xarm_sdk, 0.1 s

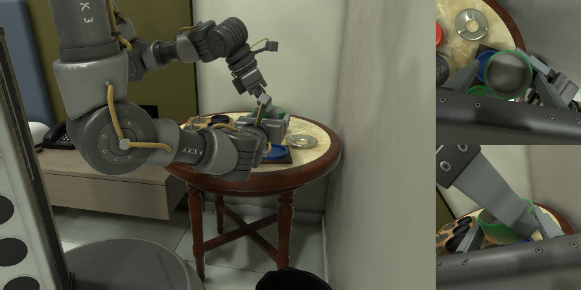R 496 -8 269, 72 69 0, 69 -72 0, 78. L 494 -10 292, 46 -18 -87, -37 -93 0, 96. Base. Camera 56 -697 532, 36 85 -38, 91 -40 -4
right.set_servo_cartesian([496.2, -8.3, 269.3, -52.4, -89.9, -83.7])
right.set_gripper_position(605)
left.set_servo_cartesian([493.5, -10.1, 292.3, -179.7, -29.7, -22.1])
left.set_gripper_position(740)
base.move(0.0, 0.0, 0.0)

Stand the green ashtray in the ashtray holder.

right.set_servo_cartesian([496.2, -8.3, 269.5, -36.1, -89.9, -100.0])
right.set_gripper_position(528)
left.set_servo_cartesian([493.6, -10.1, 289.1, -179.8, -29.7, -22.1])
